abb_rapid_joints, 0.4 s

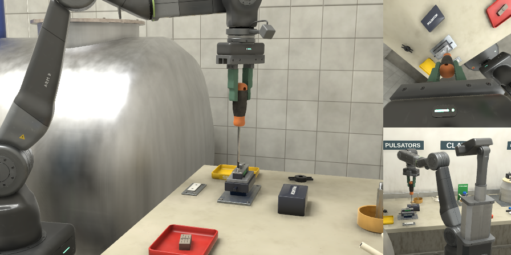R joints -23 31 54 0 95 -116, 582 148 252, -1 1 -100, -66 -75 0, 31. Torso joints 318. Camera 661 -903 367, -18 97 -18, 98 18 0
MoveAbsJ [-22.5,30.5,54.3,0.5,95.3,-116.0], vmax, fine, tool0;
g_MoveTo 30.9;
Set_torso [318.1];

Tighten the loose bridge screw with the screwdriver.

MoveAbsJ [-22.8,30.6,54.4,0.2,95.6,-161.8], vmax, fine, tool0;
g_MoveTo 15.7;
